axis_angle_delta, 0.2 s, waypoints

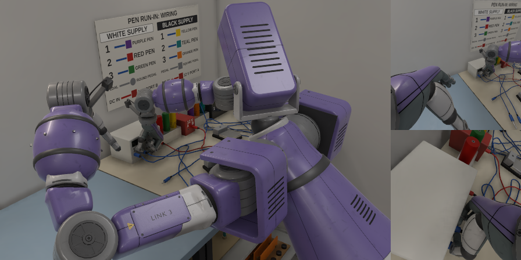R 680 -98 829, 13 49 -86, -6 -86 -50, 9, tips 14 30 105, 18 63 108, 6 45 63, -10 43 57. L 451 232 1077, -9 -49 -87, -99 17 0, 96, tips 15 12 123, 21 -106 124, 4 -106 125, -13 -107 122. Base. Camera -259 741 1456, 58 -71 -40, -79 -62 -5

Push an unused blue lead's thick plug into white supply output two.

right position: -0.7 -0.9 1.8; rotation: -0.38 -0.23 0.89 2.2; gripper: 3.1; thumb: 0.1 -1.7 0.4; index: -0.2 1.7 0.1; middle: 0.0 -0.2 0.7; ring: 0.0 -0.3 0.7
left position: 0.0 0.0 0.0
base: 0.0 0.0 0.0
